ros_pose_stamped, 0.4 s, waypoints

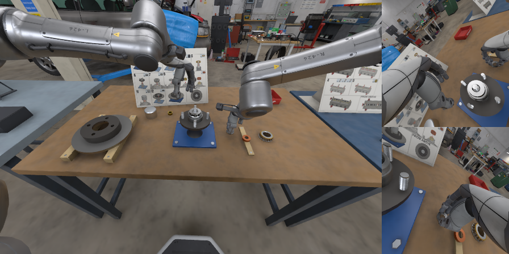R 552 -157 36, 1 6 -100, 97 -26 -1, 15, tips 16 33 134, 26 61 135, 7 67 135, -11 47 60. L 598 42 183, 1 0 -100, -85 52 0, 53, tips 13 -15 134, 26 -84 136, 7 -84 135, -11 -44 71. Base. Camera 139 2 414, 74 2 -67, 3 -100 0
right_pose: {position: {x: 0.5517, y: -0.1571, z: 0.0355}, orientation: {x: -0.792, y: -0.610, z: -0.022, w: 0.020}}
right_gripper: {position: 0.0147}
right_thumb: {thumb_x: 0.0157, thumb_y: 0.0329, thumb_z: 0.1338}
right_index: {index_x: 0.0255, index_y: 0.0606, index_z: 0.1353}
right_middle: {middle_x: 0.0072, middle_y: 0.0671, middle_z: 0.1349}
right_ring: {ring_x: -0.0108, ring_y: 0.0469, ring_z: 0.0602}
left_pose: {position: {x: 0.5979, y: 0.0424, z: 0.1827}, orientation: {x: -0.490, y: 0.872, z: 0.000, w: 0.003}}
left_gripper: {position: 0.0528}
left_thumb: {thumb_x: 0.0128, thumb_y: -0.0151, thumb_z: 0.1340}
left_index: {index_x: 0.0256, index_y: -0.0840, index_z: 0.1355}
left_middle: {middle_x: 0.0069, middle_y: -0.0842, middle_z: 0.1352}
left_ring: {ring_x: -0.0106, ring_y: -0.0437, ring_z: 0.0709}
base: {forward: 0.0000, left: 0.0000, turn_left: 0.000}

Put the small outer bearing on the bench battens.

right_pose: {position: {x: 0.5513, y: -0.1574, z: 0.0169}, orientation: {x: -0.793, y: -0.609, z: -0.022, w: 0.019}}
right_gripper: {position: 0.0000}
right_thumb: {thumb_x: 0.0158, thumb_y: 0.0413, thumb_z: 0.1317}
right_index: {index_x: 0.0243, index_y: 0.0542, index_z: 0.1335}
right_middle: {middle_x: 0.0070, middle_y: 0.0636, middle_z: 0.1336}
right_ring: {ring_x: -0.0108, ring_y: 0.0470, ring_z: 0.0603}
left_pose: {position: {x: 0.5491, y: -0.0006, z: 0.1623}, orientation: {x: -0.463, y: 0.886, z: 0.001, w: 0.002}}
left_gripper: {position: 0.0515}
left_thumb: {thumb_x: 0.0128, thumb_y: -0.0171, thumb_z: 0.1340}
left_index: {index_x: 0.0256, index_y: -0.0850, index_z: 0.1355}
left_middle: {middle_x: 0.0069, middle_y: -0.0852, middle_z: 0.1352}
left_ring: {ring_x: -0.0106, ring_y: -0.0437, ring_z: 0.0719}
base: {forward: 0.0000, left: -0.0001, turn_left: 0.000}
